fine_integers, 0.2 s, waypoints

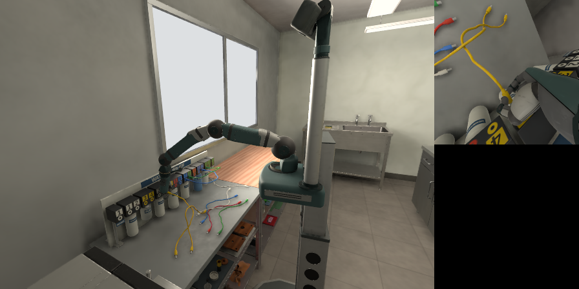R 714 51 172, 18 -58 -79, -1 80 -59, 1, tips 20 36 105, 18 60 108, 6 45 62. Base. Camera -1 1002 768, 36 -90 -25, -93 -37 -4
71378,5102,17233,-996,28216,-9289,125,1995,3631,10542,1811,5963,10771,630,4549,6168,0,0,0

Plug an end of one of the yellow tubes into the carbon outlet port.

71811,4965,17115,-974,28538,-9458,0,1962,4416,10185,1940,5140,10335,628,4551,6159,9,0,-3
